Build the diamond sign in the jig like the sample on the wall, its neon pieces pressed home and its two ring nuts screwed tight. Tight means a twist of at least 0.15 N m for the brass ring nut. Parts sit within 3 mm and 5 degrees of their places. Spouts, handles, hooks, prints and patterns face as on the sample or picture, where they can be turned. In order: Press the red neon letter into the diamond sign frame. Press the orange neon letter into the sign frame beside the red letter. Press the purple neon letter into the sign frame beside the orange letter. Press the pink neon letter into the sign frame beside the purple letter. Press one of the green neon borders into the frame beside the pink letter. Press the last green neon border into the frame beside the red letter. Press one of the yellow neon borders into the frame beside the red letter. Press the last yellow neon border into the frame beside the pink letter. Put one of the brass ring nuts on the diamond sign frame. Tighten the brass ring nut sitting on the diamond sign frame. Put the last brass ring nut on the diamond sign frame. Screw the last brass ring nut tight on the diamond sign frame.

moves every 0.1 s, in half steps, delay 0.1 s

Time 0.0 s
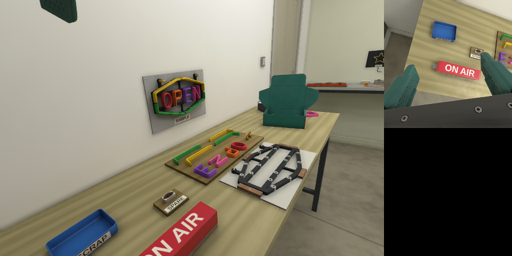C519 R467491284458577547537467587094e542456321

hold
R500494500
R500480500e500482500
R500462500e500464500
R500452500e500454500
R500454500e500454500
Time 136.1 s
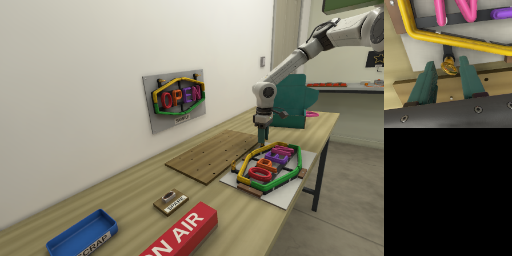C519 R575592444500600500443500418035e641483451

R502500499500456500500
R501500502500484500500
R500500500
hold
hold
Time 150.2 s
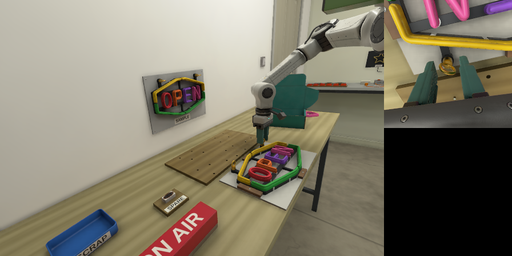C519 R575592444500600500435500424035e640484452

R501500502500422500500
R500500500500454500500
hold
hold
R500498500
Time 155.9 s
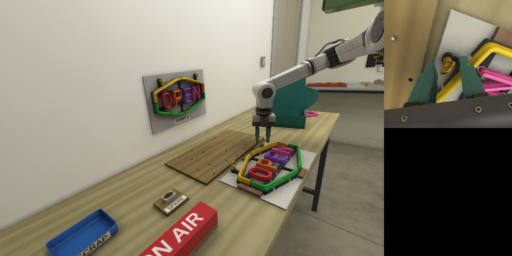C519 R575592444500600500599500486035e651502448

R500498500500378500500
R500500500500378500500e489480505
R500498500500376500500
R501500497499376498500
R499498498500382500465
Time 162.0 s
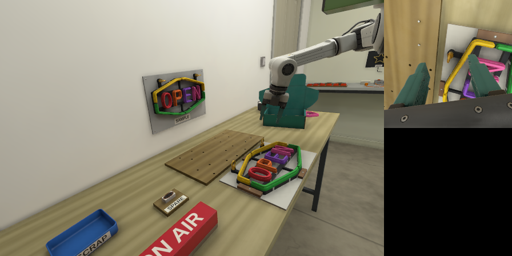C519 R584565447483597518592522468064e673487438

R551464514558408499500
R548482513563412496500
R544492511560424493500e560466421
R537494509552440491500
R525496505536460492500
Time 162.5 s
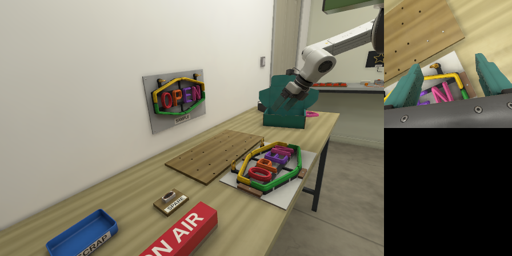C519 R596556450458581542582514555079e695474416

R513498501519480496500
R504500502506492498500
R501500502502498499500
hold
hold
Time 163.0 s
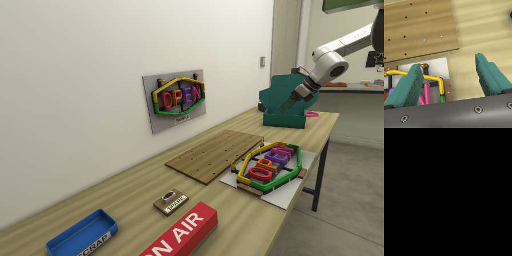C519 R600556451452574547570500572079e699471410

hold
hold
hold
hold
hold
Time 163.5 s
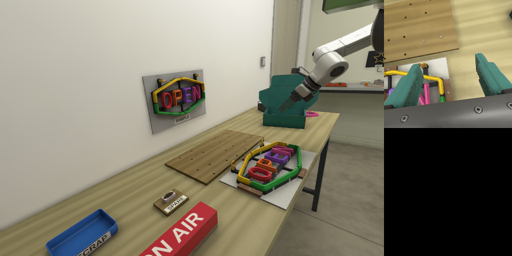C519 R600556451452574547570500571079e699471410

hold
hold
hold
hold
hold
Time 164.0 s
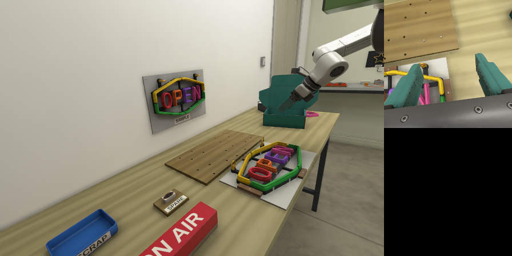C519 R600556451452574547570500571079e699471410

done
